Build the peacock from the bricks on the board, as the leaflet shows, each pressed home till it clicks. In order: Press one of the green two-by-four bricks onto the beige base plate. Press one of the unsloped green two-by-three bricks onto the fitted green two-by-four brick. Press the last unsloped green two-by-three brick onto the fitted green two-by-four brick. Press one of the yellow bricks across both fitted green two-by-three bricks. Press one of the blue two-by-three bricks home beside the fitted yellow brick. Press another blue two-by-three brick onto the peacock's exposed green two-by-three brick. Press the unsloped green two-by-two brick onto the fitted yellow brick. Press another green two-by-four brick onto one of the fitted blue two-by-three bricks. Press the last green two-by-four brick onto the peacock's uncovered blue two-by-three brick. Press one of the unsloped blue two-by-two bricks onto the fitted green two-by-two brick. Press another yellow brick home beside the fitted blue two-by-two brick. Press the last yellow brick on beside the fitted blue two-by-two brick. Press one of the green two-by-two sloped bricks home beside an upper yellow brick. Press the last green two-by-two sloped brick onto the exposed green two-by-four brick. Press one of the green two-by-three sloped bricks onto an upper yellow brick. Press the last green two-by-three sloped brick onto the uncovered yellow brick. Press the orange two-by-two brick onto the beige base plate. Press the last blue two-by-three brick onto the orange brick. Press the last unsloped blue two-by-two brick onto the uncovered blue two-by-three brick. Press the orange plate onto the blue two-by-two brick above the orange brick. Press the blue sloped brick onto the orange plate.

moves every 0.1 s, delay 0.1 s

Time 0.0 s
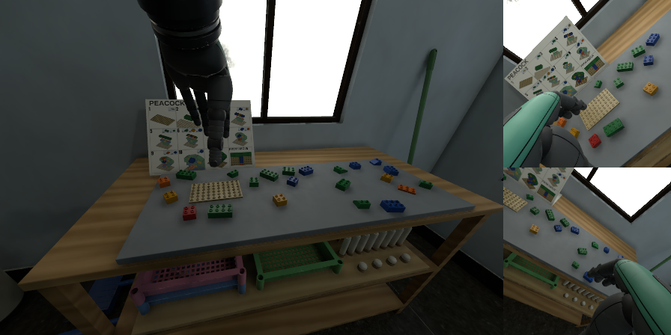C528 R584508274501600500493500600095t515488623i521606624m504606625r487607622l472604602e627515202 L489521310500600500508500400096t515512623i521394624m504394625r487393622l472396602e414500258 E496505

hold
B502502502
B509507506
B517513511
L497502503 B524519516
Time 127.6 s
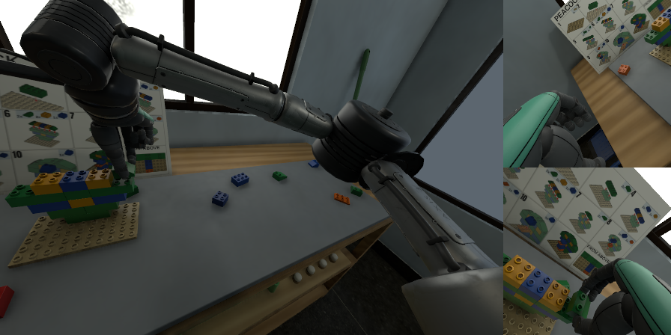C532 R450550315500600501457499590025t515525624i524566626m506566625r490542556l478542551e544516306 L382529226500600500538500407053t515487625i521419625m504419626r488418622l473416609e399539143 E472512

R496506497501502501500
R497506498
R499504499
R500503500
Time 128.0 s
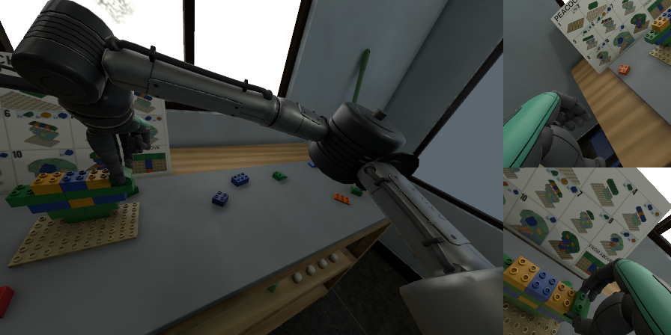C532 R449552314500600502458498591025t515525624i524566626m506566625r490542556l478542551e543517306 L382529226500600500538500407053t515487625i521419625m504419626r488418622l473416609e399539143 E472512

R500503500
R500503500
R500503500
R500504500
R499506499
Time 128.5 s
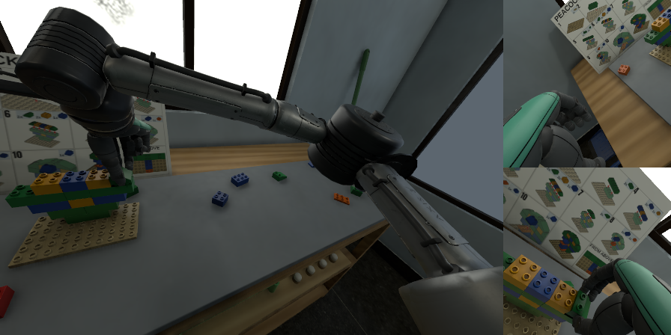C532 R449553314499600502458498591025t515525624i524566626m506566625r490542556l478542551e543518306 L382529226500600500538500407053t515487625i521419625m504419626r488418622l473416609e399539144 E472512

R499507499499500499500
hold
hold
hold
R500506500
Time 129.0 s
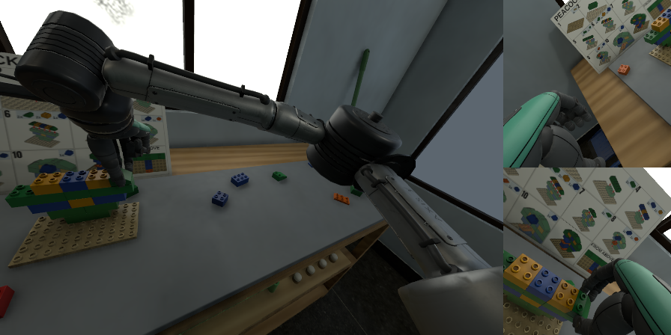C532 R449554314500600501458499591025t515525624i524566626m506566625r490542556l478542551e542518306 L382529226500600500538500407053t515487625i521419625m504419626r488418622l473416609e399539144 E472512

R500507500499500501500
R500507499499500502500
R499507499
hold
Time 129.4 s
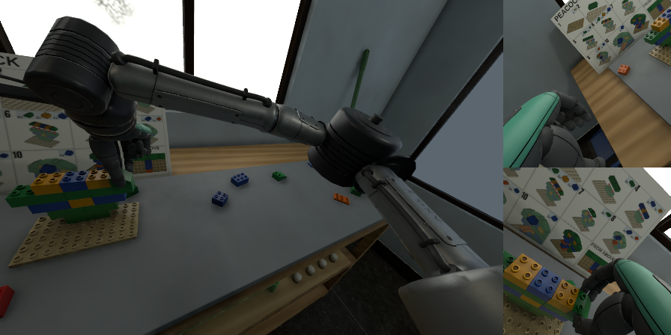C532 R448554314498600501458498591025t515525624i523566626m506566625r490542556l478542551e543519307 L382529226500600500538500407053t515487625i521419625m504419626r488418622l473416609e398539144 E472512

hold
Lt500501500i500499501m500499500
Lt500506500i501493501m500496500r500506498l500501500
Lt500515501i501486501m501488501r501527488l502517498
Lt500521499i502479499m502480500r502539468l506539484
Lt500519498i502485499m502479500r502533453l506543463
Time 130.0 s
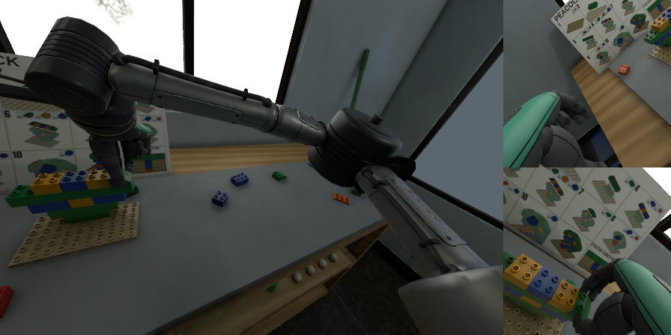C532 R448554314498600501458498591025t515525624i523566626m506566625r490542556l478542551e543519307 L382529226500600500538500407087t515504625i522401626m505404627r489452601l477445602e398539144 E472512

Li502489498m501486499r501515460l503527456
Lr501504478l501508469
Lr500501494l500499485
Lr500500498l501500497
